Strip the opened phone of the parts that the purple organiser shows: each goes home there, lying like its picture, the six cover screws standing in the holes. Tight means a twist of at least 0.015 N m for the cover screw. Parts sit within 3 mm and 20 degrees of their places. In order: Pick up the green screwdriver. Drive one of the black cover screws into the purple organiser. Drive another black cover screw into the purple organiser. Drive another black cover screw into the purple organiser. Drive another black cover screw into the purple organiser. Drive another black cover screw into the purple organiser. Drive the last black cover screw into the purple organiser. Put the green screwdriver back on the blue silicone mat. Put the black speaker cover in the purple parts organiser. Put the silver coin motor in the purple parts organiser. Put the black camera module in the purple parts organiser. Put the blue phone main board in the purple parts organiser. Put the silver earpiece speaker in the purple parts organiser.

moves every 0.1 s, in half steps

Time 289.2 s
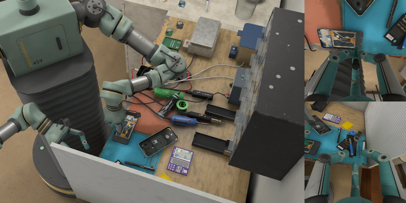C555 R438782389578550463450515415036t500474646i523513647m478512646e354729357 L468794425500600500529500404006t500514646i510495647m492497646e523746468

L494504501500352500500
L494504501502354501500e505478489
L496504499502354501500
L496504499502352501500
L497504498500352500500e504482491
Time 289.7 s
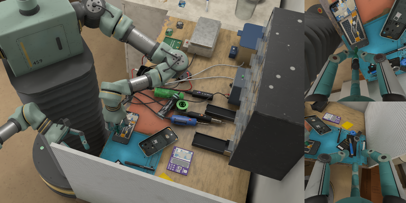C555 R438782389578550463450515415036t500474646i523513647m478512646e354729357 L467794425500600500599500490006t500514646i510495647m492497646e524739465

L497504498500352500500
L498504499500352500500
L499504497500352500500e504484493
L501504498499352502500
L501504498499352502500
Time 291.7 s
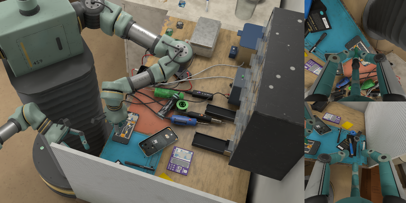C555 R438782389578550463450515415036t500474646i523513647m478512646e354729357 L469791424500600500410500543007t500514646i510495647m492497646e527724461

hold
hold
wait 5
L504474498500548500500
L514454490500592500500e508492510
L540452476500622500500e511502524
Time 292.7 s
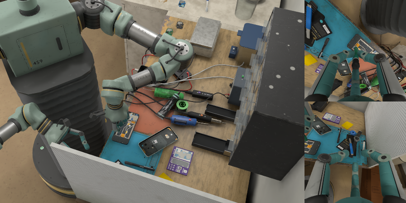C555 R438782389578550463450515415036t500474646i523513647m478512646e354729357 L470788423500600500421500561007t500514646i510495647m492497646e528723462

L567472463500622500500t500470480i475520478m523520479e512520536
L588490452500618500500t500467477i472522474m526521475e509526537
L596498448500616500500t500466476i469523470m529523471e509526534
L598498449500616500500t500467477e502526523
L599498447498618499500e499528516
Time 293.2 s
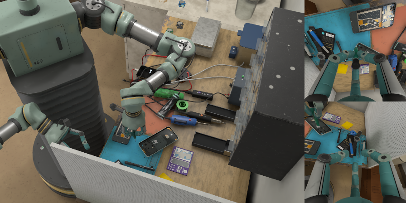C555 R438782389578550463450515415036t500474646i523513647m478512646e354729357 L489785412500600500504500600006t500514646i509495647m492497646e530727469

L599496447498620499500e494530506
L599498450498622499500e491530496
L599496450498622499500e488530490
L599496450498620499500e484528480
L599498450498620499500e481528471
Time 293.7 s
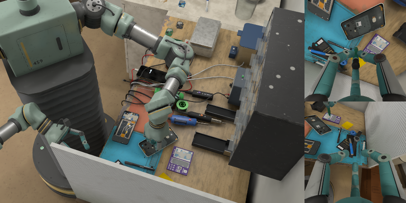C555 R438782389578550463450515415036t500474646i523513647m478512646e354729357 L510785401499600500580501561006t500514646i509495647m492497646e528733469

L598500452499620497500e476526463
L580518461499614497500e472536465
L555540474499602497500
L526548489498572499500
L509536497
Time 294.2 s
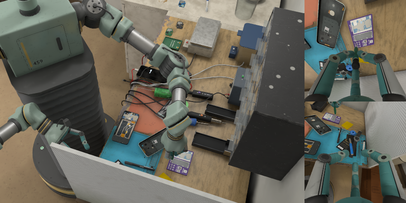C555 R438782389578550463450515415036t500474646i523513647m478512646e354729357 L524790394499600501600501496006t500514646i509495647m492497646e523740464

L500518500t500468478i471523472m528522473
L497508501t500473483i477520480m522519481
Lt500474484i479519482m520518482
hold
Lt500473483
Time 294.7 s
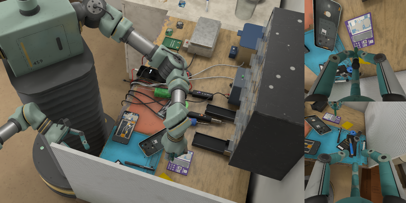C555 R438782389578550463450515415036t500474646i523513647m478512646e354729357 L524793394500600500600500490006t500514646i510495647m492497646e522743464

hold
hold
hold
hold
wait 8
L499498502
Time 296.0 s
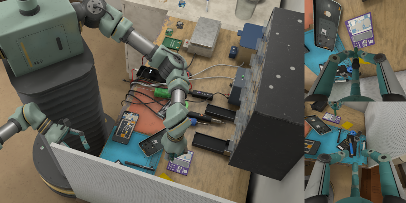C555 R438782389578550463450515415036t500474646i523513647m478512646e354729357 L524793394500600500600500491006t500514646i510495647m492497646e522743464

L499502502
L499506502
L497506501
L497506501
L497504501
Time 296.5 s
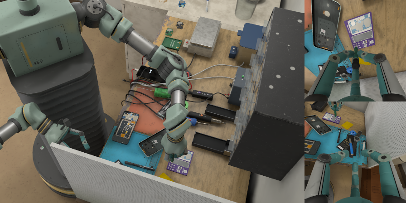C555 R438782389578550463450515415036t500474646i523513647m478512646e354729357 L524795394500600500600500491006t500514646i510495647m492497646e522743464

L499504502
L499500502
hold
Lt500470480i475521478m523520478
Lt500468477i472522474m527521474
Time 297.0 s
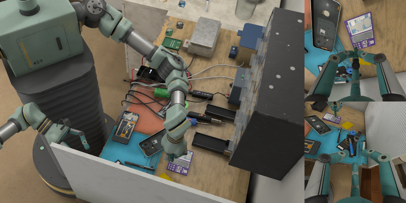C555 R438782389578550463450515415036t500474646i523513647m478512646e354729357 L524795394500600500600500491006t500514646i510495647m492497646e522744464

Lt500467476i469523470m530522470
Lt500467477
Lm529522471
L498498503
L496496502
L495496504
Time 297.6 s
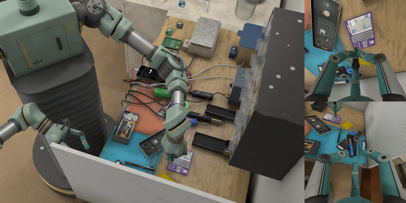C555 R438782389578550463450515415036t500474646i523513647m478512646e354729357 L524795394500600500600500491006t500514646i509495647m492497646e522744464

Lt500471481i475521477m524520478
L495494504t500475484i479519482m520518482
L493494503
L493494503t500474484
L493494503t500472482
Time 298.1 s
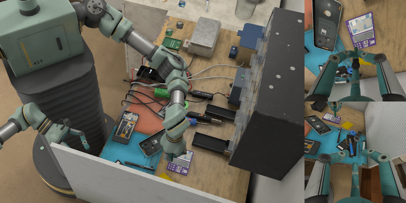C555 R438782389578550463450515415036t500474646i523513647m478512646e354729357 L524795394500600500600500490007t500514646i510495647m492497646e522744465

L493490503
L493484503
L494480501
L497478501
L499484502
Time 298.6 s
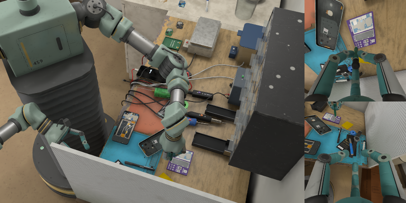C555 R438782389578550463450515415036t500474646i523513647m478512646e354729357 L523793394500600500600500491006t500514646i510495647m492497646e523742465

hold
hold
hold
L492472505500546500500
L483452511500590500500
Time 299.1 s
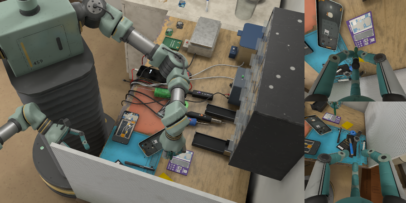C555 R438782389578550463450515415036t500474646i523513647m478512646e354729357 L523791395500600500599500487006t500514646i510495647m492497646e523741465

L453450524498628499500e503500507
L424470539500636500500i477520480m522519481e499516516
L398490551500640500500t500469479i473521476m525520477e496530521
L391496553501640498500t500467477i470523472m528522473e494532517
L389498554500640500500i469523470m529522471e490532512
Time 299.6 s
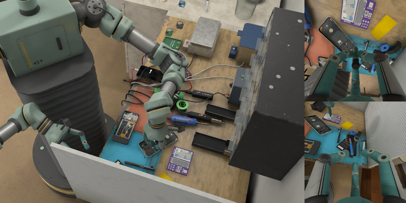C555 R438782389578550463450515415036t500474646i523513647m478512646e354729357 L508785402500600500544500410006t500514646i510495647m492497646e524744469

L389498554500638500500e493520507
L390496552502638501500
L390498552500638500500e493502488
L389498550502638501500e491500480
L394502546500636500500e487504475
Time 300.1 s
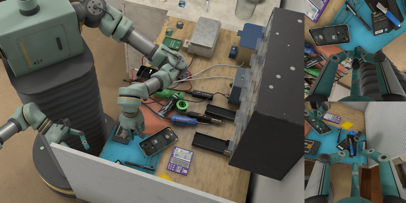C555 R438782389578550463450515415036t500474646i523513647m478512646e354729357 L483785414500600500438500421006t500514646i509495647m492497646e523746469

L414520537502624501500e476532482
L442540527502606501500e464560496
L471542515502568501500
L488530507500534500500
L496514502t500471481i475521477m524520478
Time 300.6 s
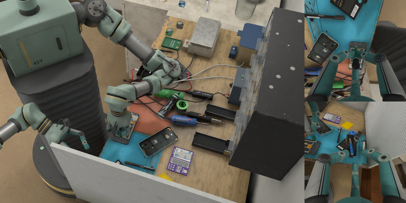C555 R438782389578550463450515415036t500474646i523513647m478512646e354729357 L473792419500600500405500469006t500514646i509495647m492497646e517754468

L499508502t500474484i479519482m520518482
hold
L500500500
Lt500472482
hold
hold
hold
Lt500473483
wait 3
L498500503
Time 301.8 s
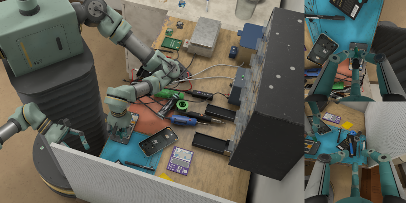C555 R438782389578550463450515415036t500474646i523513647m478512646e354729357 L473793418500600500405500469006t500514646i510495647m492497646e517756468

L498504503
L498508503
L499508502
L499506502
Lt500472482i477519480m522519481
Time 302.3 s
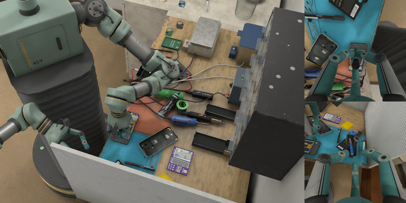C555 R438782389578550463450515415036t500474646i523513647m478512646e354729357 L473794418500600500405500469006t500514646i510495647m492497646e516757469

Lt500469480i473521476m525521477
Lt500467478i470522472m528522473
Lt500467477i469523470m529522471
L498504503500494500500
L499504504500454500500
L498504506500408500500
L497504508502370501500e517474499
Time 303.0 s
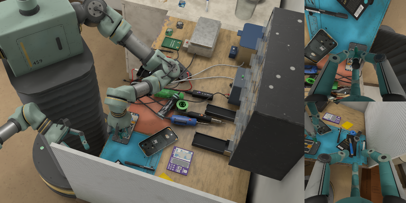C555 R438782389578550463450515415036t500474646i523513647m478512646e354729357 L473794419500600499413500450006t500514646i510496647m492497646e517755469

L497504508502356501500e516474498
L496504507502352501500e514476497
L496504507500352500500e515472495
L494504506500352500500e513472494
L494504506500354500500e512472493
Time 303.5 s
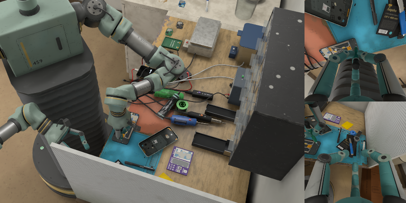C555 R438782389578550463450515415036t500474646i523513647m478512646e354729357 L472794419500600500501500400006t500514646i509496646m492497646e521749468

L493504503500354500500e510474492
L493504503500354500500
L494504501502352501500
L494504501502352501500e507478490
L496504499502352501500
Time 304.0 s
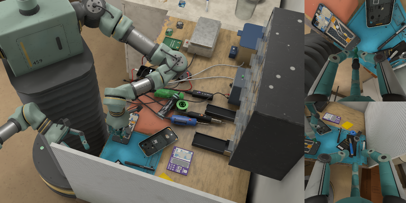C555 R438782389578550463450515415036t500474646i523513647m478512646e354729357 L471794419500600500588500452006t500514646i509496646m492497646e523742465

L496504499500352500500
L497504498500352500500e504482491
L497504498500352500500
L498504496499354502500
L499504497499354502500
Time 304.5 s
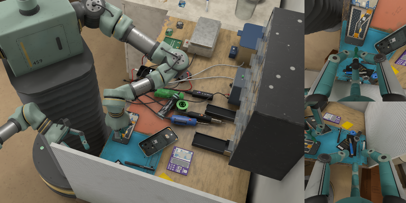C555 R438782389578550463450515415036t500474646i523513647m478512646e354729357 L471794418501600500584500554006t500514646i509496647m492497646e524736463

L501504498499352502500e505482496
L503504499500352500500
L504504501502352501500
L504504501500352500500e504484498
L504504501499352502500
